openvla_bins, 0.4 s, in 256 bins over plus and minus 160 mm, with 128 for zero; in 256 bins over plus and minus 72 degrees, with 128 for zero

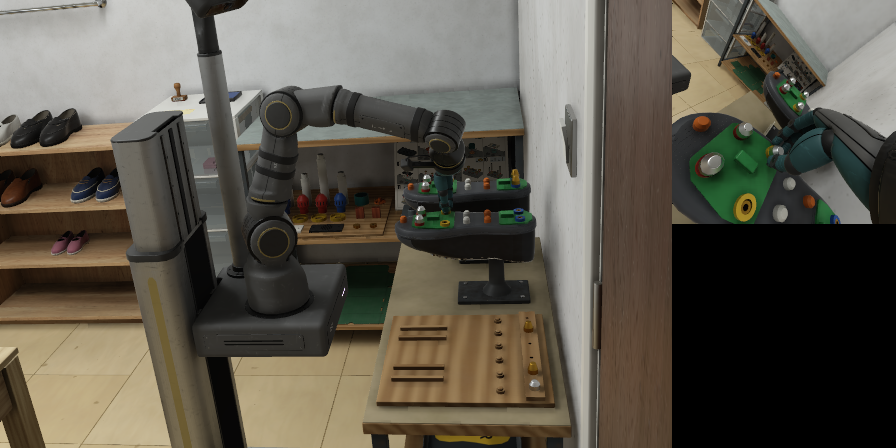R 224 -38 1614, 11 92 38, 16 -39 90, 12, tips 13 26 105, 21 51 105, 5 51 106. Base. Camera 790, -11 -92 -38

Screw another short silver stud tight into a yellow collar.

128 128 128 128 128 128 0 128 132 127 128 127 127 128 127 127 128 128 128
